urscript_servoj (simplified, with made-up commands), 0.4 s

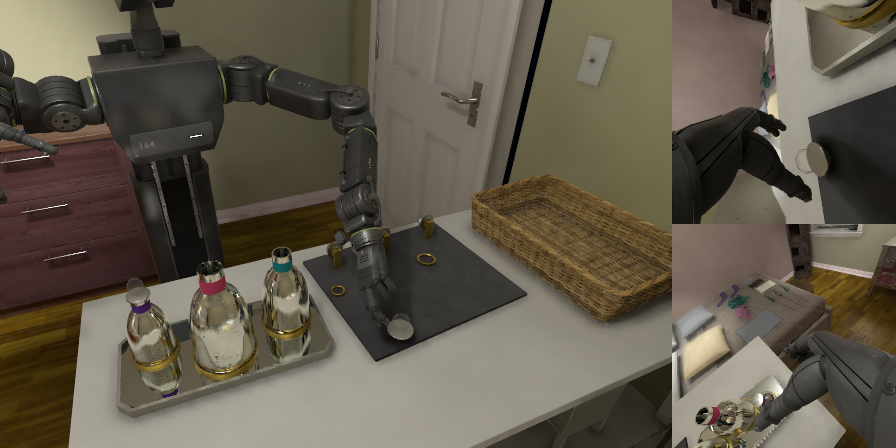R joints 152 81 -120 137 -100 80 -38, 443 -267 376, 55 57 -61, 44 -82 -37, 81, tips 13 -10 103, 18 89 104, 3 90 105, -11 90 102, -24 88 86. L joints 84 39 -105 72 51 -27 0, 709 242 83, 47 39 -79, -64 77 0, 78, tips 12 6 105, 20 -85 105, 5 -85 105, -8 -33 55, -18 -33 50. Torso joints 707. Base. Camera 1203 -150 673, -73 41 -55, 49 87 0
right: servoj([2.6455, 1.4091, -2.0968, 2.3852, -1.7399, 1.3992, -0.6548])
right: rq_move(0)
right: set_thumb([0.013, -0.010, 0.103])
right: set_index([0.018, 0.089, 0.104])
right: set_middle([0.003, 0.090, 0.105])
right: set_ring([-0.011, 0.090, 0.102])
right: set_little([-0.024, 0.088, 0.086])
left: servoj([1.4614, 0.6780, -1.8412, 1.2549, 0.8828, -0.4739, -0.0036])
left: rq_move(8)
left: set_thumb([0.012, 0.006, 0.105])
left: set_index([0.020, -0.085, 0.105])
left: set_middle([0.005, -0.085, 0.105])
left: set_ring([-0.008, -0.033, 0.055])
left: set_little([-0.018, -0.033, 0.050])
set_torso([0.707])
set_base([0.000, 0.000, 0.0000])

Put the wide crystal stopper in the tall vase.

left: servoj([1.4492, 0.6662, -1.8405, 1.2273, 0.8825, -0.4646, -0.0033])
left: rq_move(17)
left: set_thumb([0.012, 0.004, 0.105])
left: set_index([0.020, -0.083, 0.105])
left: set_middle([0.005, -0.082, 0.105])
set_base([0.000, 0.000, -0.0001])
